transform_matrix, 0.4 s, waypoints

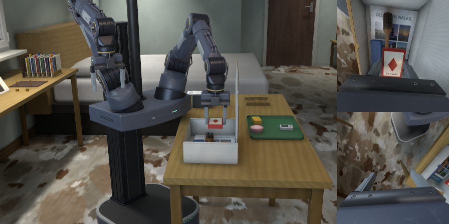R 269 -372 294, 0 0 -100, 30 96 0, 100. L 537 -62 131, -1 1 -100, 79 62 0, 58. Base. Camera 1513 -1222 643, -70 65 -30, 69 72 -4
right matrix: -0.955 0.296 0.002 0.269 0.296 0.955 -0.003 -0.372 -0.003 -0.003 -1.000 0.294; gripper: 0.100
left matrix: -0.618 0.786 -0.006 0.537 0.786 0.618 0.006 -0.062 0.009 -0.001 -1.000 0.131; gripper: 0.058
base: 0.000 0.000 0.000

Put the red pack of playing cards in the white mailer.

left matrix: -0.625 0.781 0.001 0.570 0.781 0.625 0.003 -0.104 0.002 0.002 -1.000 0.079; gripper: 0.055
